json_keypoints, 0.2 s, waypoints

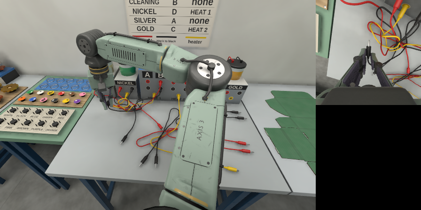R 691 244 899, -1 3 -100, 38 -93 -3, 11. Base. Camera 240 5 1301, 75 5 -66, 6 -100 0
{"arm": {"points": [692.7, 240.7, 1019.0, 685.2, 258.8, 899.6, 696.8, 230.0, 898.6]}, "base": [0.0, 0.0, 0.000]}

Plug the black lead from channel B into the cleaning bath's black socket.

{"arm": {"points": [728.4, 270.9, 1025.3, 729.4, 283.4, 905.6, 733.8, 263.9, 905.2]}, "base": [0.2, 0.0, 0.000]}
